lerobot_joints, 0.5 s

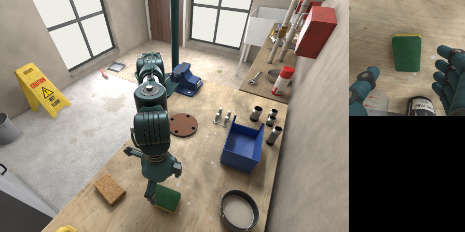R joints 7 61 25 0 89 -151, 807 -99 113, 9 -1 -100, -80 60 -8, 86, tips 0 -53 144, 35 51 147, 12 51 147, -12 51 147, -35 51 147. Camera 1040 -108 650, -68 17 -71, 25 97 -1
{"j1.pos": 7.1, "j2.pos": 60.9, "j3.pos": 24.7, "j4.pos": 0.4, "j5.pos": 89.1, "j6.pos": -150.7, "grip.pos": 68, "thumb_x.pos": 0.0, "thumb_y.pos": -53.0, "thumb_z.pos": 144.4, "index_x.pos": 34.5, "index_y.pos": 51.0, "index_z.pos": 146.5, "middle_x.pos": 11.5, "middle_y.pos": 51.0, "middle_z.pos": 146.5, "ring_x.pos": -11.5, "ring_y.pos": 51.0, "ring_z.pos": 146.5, "little_x.pos": -34.5, "little_y.pos": 51.0, "little_z.pos": 146.5}

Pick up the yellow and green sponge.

{"j1.pos": 7.2, "j2.pos": 63.1, "j3.pos": 25.2, "j4.pos": -4.8, "j5.pos": 86.9, "j6.pos": -146.0, "grip.pos": 64, "thumb_x.pos": 0.0, "thumb_y.pos": -50.9, "thumb_z.pos": 144.4, "index_x.pos": 34.5, "index_y.pos": 49.0, "index_z.pos": 146.5, "middle_x.pos": 11.5, "middle_y.pos": 49.0, "middle_z.pos": 146.5, "ring_x.pos": -11.5, "ring_y.pos": 49.0, "ring_z.pos": 146.5, "little_x.pos": -34.5, "little_y.pos": 49.0, "little_z.pos": 146.5}
